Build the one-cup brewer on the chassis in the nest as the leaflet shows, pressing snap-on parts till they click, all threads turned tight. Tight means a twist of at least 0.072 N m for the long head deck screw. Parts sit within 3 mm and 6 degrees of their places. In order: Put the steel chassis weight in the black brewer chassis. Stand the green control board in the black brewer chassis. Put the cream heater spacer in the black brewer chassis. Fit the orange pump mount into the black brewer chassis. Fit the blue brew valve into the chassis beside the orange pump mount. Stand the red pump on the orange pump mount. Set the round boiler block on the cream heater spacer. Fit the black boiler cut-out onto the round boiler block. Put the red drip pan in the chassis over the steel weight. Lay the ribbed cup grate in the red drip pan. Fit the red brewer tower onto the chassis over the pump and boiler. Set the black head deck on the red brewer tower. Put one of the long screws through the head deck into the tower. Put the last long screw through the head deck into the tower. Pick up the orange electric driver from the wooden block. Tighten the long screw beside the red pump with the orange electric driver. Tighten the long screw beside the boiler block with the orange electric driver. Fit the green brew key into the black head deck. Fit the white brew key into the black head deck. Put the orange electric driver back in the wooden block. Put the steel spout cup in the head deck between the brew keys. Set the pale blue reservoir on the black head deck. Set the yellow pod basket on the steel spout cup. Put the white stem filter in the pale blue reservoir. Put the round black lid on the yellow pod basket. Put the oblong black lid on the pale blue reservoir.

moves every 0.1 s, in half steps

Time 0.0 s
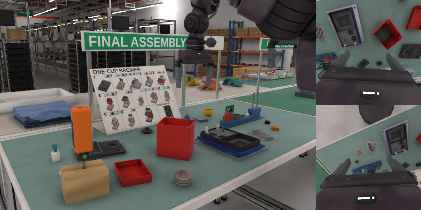C513 R621512501500600500407500463110e693432485 L534529481500600500407500463110e506438415

R501498498 L501498498
R501494498 L501494498
R501482498e496482502 L501480498e501482506
R502470497e496468502 L501468498e501468506
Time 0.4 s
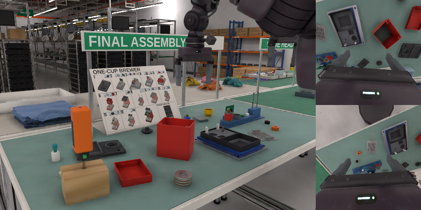C513 R621510501500600500407500463110e693430485 L534526481500600500407500463110e506436415

R502468497e496470502 L502470497e501470506
R502482497e496484502 L502484497e501484506
hold
L501498498
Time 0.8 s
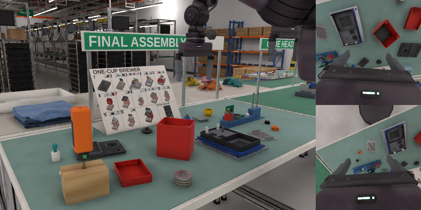C513 R621507501500600500407500463110e693426485 L534523481500600500407500463110e506432415

hold
hold
hold
B503499503
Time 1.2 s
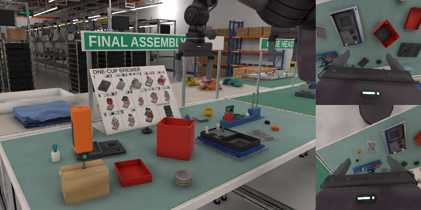C513 R621506501500600500407500463110e693426485 L534523481500600500407500463110e506432415

B511498512
B521496524
B530494535
B537493542
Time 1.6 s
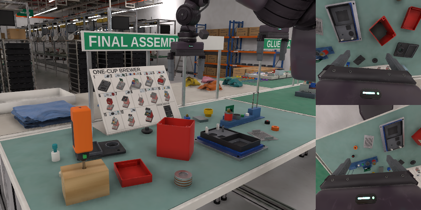C513 R610506511500600500410500456110e684426498 L525523483500600500410500456110e503432415

B542492546
B543492548
B540493547
B535494541
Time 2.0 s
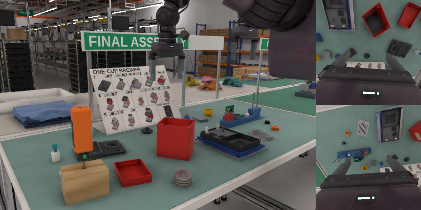C513 R588507526500600500418500443110e664426524 L508523487500600499418500443110e496432415

B529495533
B520496523
B510498512
hold
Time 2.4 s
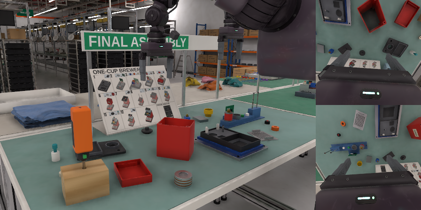C513 R578507531501600500421500438110e652426536 L500523487500600500421500438110e493432415

hold
hold
hold
hold
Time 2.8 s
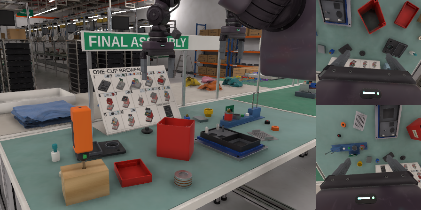C513 R579506530500600500421500438110e652426536 L501522486500600500421500438110e493432415

hold
hold
hold
R501502498500498500486 L499498494500502500460
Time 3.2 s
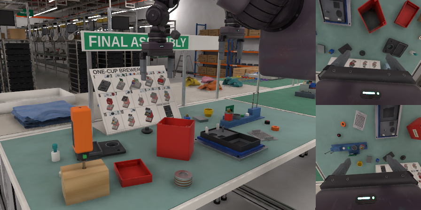C513 R579507531500600500421500438110e652426536 L501523486500600500421500439110e493432415

R493526512500484500500e483500501 L471502486500512500460
R483556527500468500500e470508507 L438508478502526501460
R470582540500452500500e457522516 L409510464502538501500
R465600549502442501500e445534520 L390512450500548500460
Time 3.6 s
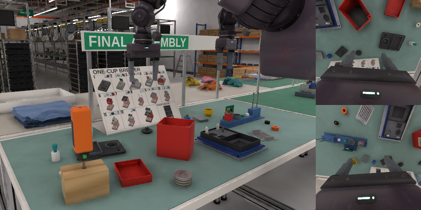C513 R574521538501600499442500418096e646428538 L485525480500600500409500458073e492433410

R463606552502438501500e441540519 L387514439500552500467e488522459
R464604553502436501500e442562525 L394514431501554503500e486528458
R465604551501436503500e445580527 L402514420499554502500e487532457
R467606553501436503500e445582520 L409512415499556502500e490530459
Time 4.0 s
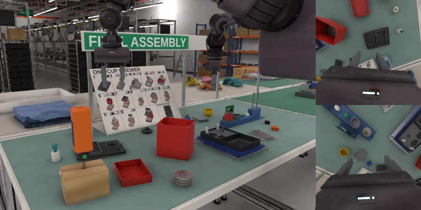C513 R566542548501600500481500402096e634441543 L464528467501600500400501492047e489439399

R466608554502436501500e440584512 L415514409499556502500e493534455
R464606553502438501500e440590505 L421512403499556502500e495532455
R465604551501440503500e440592498 L428512396499554502500e499534452
R471598546501444503500e444586488 L436512391501554503500e501534453
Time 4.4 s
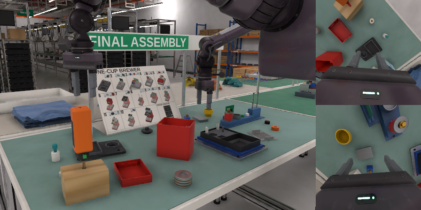C513 R557568562500600500533499406096e622459544 L444532442500600500408500538047e488446386

R485568528502466501500 L446512386499554502500e506538449
R497534508 L456516390499550502500e505540458
R503512499 L473538419499536502500e502544471
L486564451499522502500e497540489
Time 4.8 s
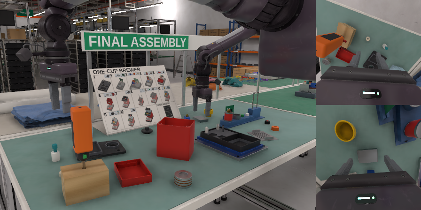C513 R555576563500600500543500409096e617467543 L435539422500600501424500565047e490456375

R502500501499500502500 L495580478e494528506
L499584497e492524514
L502584504e488526523
L504586500e488528523
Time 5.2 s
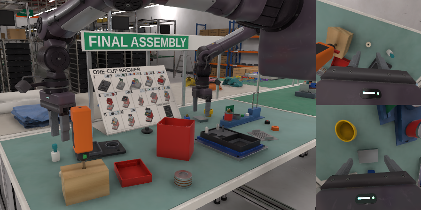C513 R555576564500600500543500410096e617467543 L434556421500600500426500567047e489463376

L506584499e489528526
L504580498e489528529
R503498499 L504564500502502501500
L503542502
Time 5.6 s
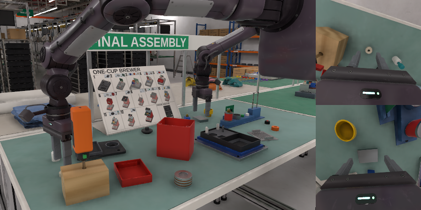C513 R555576564500600500543500410096e617467543 L434574420500600500426500567047e487468380

L503518502
L503504499
hold
L504496498
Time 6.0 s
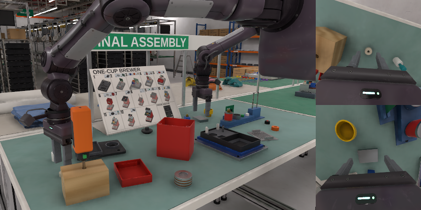C513 R555576564500600500543500410096e617467543 L434577421500600500426500568047e487469381

hold
hold
R506498499
L506494499
hold
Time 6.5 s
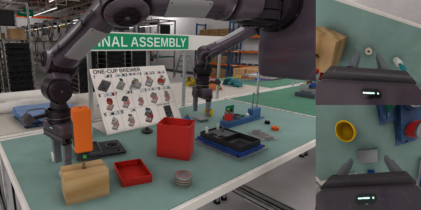C513 R556576564500600500543500410096e617467543 L434576421500600500426500568047e487469381

hold
hold
R502522501
R502542501
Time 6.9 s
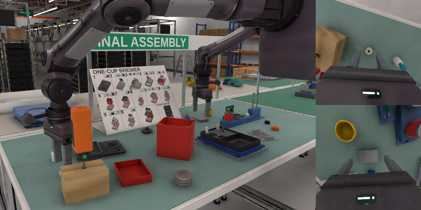C513 R555576564500600500543500409096e617468543 L435576420500600500426500568047e487469381

R503538499501498498500e485542490
R502520501501500498464
R503508499500500500500
hold
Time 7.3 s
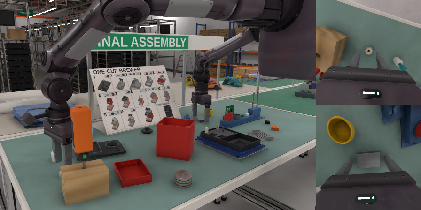C513 R555583564501600500543500410096e615474542 L435576421500600500426500568047e487469381

hold
hold
hold
R504496498
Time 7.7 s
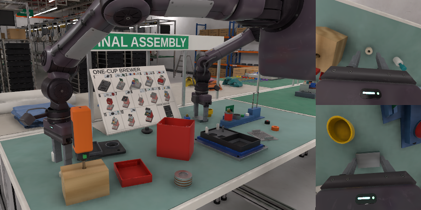C513 R555583564500600500543500410070e615474542 L435576420500600500426500568047e487469381

R504476493500498500500
R506454483500492500500
R515444446502470501500
R526444405500448500500
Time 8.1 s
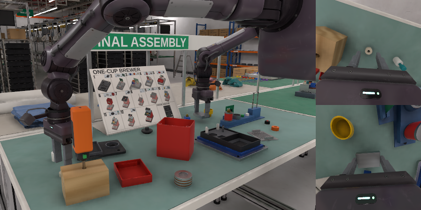C513 R556576559500600500553500415070e620468544 L434576421500600500426500568047e487469381

R530448384500438500500
R531454383500434500500e513458501
R531462383498434499500e500462496
R529468382498434499500e491466492
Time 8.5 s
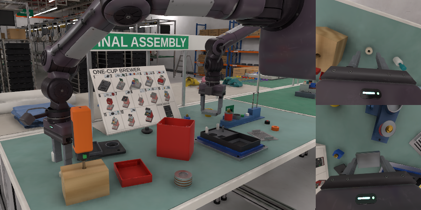C513 R563566533500600501587500450070e625457545 L435576420500600500426500568047e487469381

R532474381498434499500e485474490
R530474380498432499500e475474487
R531484378500432500500e460484482
R531494378500434500500e447492476
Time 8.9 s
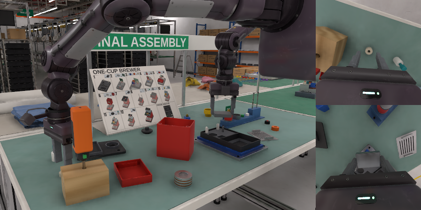C513 R568562510500600501600500494070e620452542 L435576420500600500426500568047e487469381

R530508380498434499500e435504471
R529520382498434499500e427516466
R528534388498436499500e419530456
R527546401500444500500e420538450
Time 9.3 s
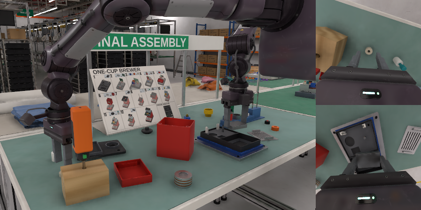C513 R575567480501600501587499549070e603456534 L435576420500600500426500568047e487469381

R518538441499468502500e450532464
R508524479499490502500
R504510500
hold
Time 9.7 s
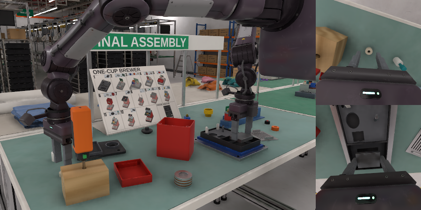C513 R577573472500600500579500562070e596461529 L435576420500600500426500568047e487469381

R502496501
hold
hold
hold
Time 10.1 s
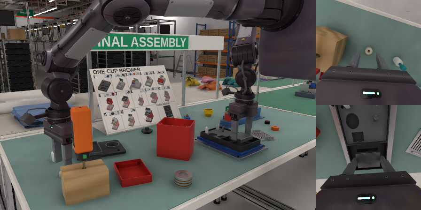C513 R577573472500600500579500561070e596461529 L435576420500600500426500568047e487469381

R500500500
R499504502498500499500
R500514500493500500500
R501524498488500500500
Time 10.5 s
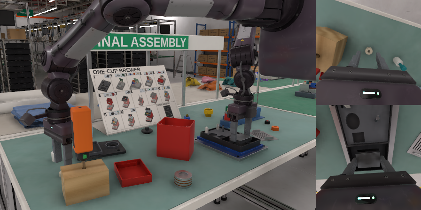C513 R577575472500600498579501561070e597462530 L435576420500600500426500568047e487469381

R502522497491500499500
R503512499
R503502507
R505500510
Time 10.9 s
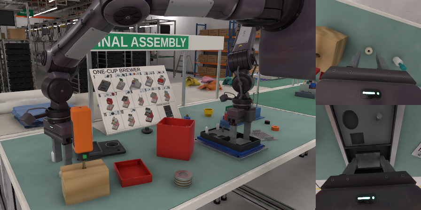C513 R577579473501600494579503561070e599465532 L435576420500600500426500568047e487469381

R505504508507502500500
R502506504513502501500
hold
hold
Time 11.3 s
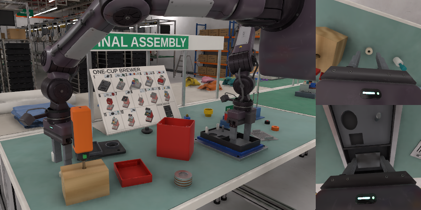C513 R577580473500600500579500561070e596465529 L435576420500600500426500568047e487469381

hold
R502498501
R502502497502500501510
hold
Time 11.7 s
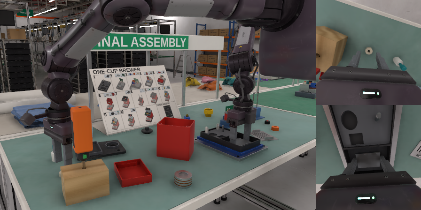C513 R577580473500600500579500561070e596466529 L435576421500600500426500568047e487469381

hold
hold
R502494497
R501462498
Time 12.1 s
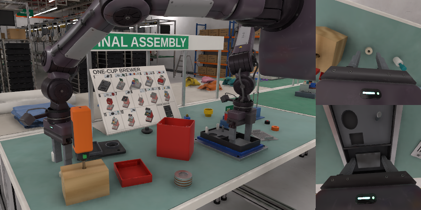C513 R577580473500600500579500561080e596466529 L435576421500600500426500568047e487469381

R502432504500502500460
R508442529500514500460e535452524
R514464556500528500460
R517472586500540500500
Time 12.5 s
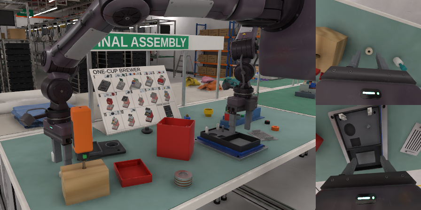C513 R578568479500600500585500552065e603457534 L435576420500600500426500568047e487469381

R520470604500548500463
R523472611500552500500
R522476613500552500500e601476530
R522482613500554500500e595484522
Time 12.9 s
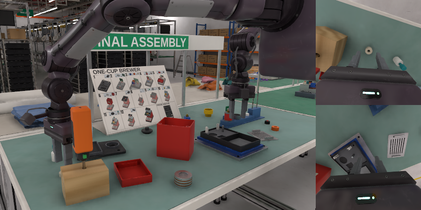C513 R581563500500600500598500521040e627451544 L435576421500600500426500568047e487469381

R520484612500554500500e596512520
R520486614501554498500e589518516
R524488616501554498500
R522488615502552501500
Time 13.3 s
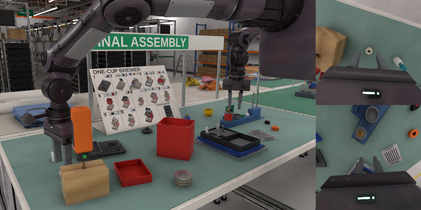C513 R586559529500600499597499474028e647453547 L435576420500600500426500568047e487469381

R522490613502552501500
R522494613501554498500
R522498613501554498500e512504500
R522500613502554501500e504506500
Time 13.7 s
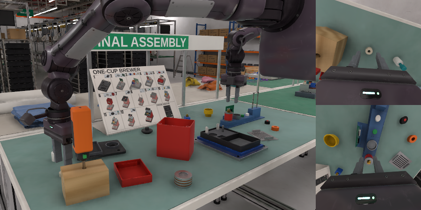C513 R590558554501600499578499437028e655454547 L435576420500600500426500568047e487469381

R520504604502548501500
R514512561500528500500
R506514520
R503510499
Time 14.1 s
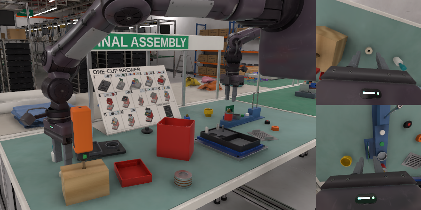C513 R593561569500600499561499421028e655456548 L435576421500600500426500568047e487469381

R502502497503500499500
hold
hold
R502524501499500502500
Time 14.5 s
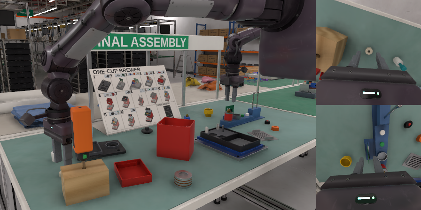C513 R593561569501600500561500421028e655456548 L435576420500600500426500568047e487469381

R503546502
R503542502
R502522501502500501472
R503508499
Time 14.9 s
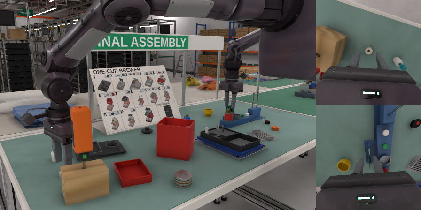C513 R592569569500600500561500421028e653460548 L435576421500600500426500568047e487469381

hold
hold
hold
hold
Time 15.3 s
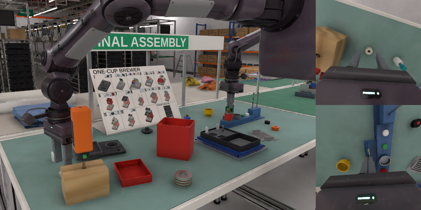C513 R593569569500600500561500421001e653460548 L435576420500600500426500568047e487469381

R503492499
R503458499
R500426496
R492426479
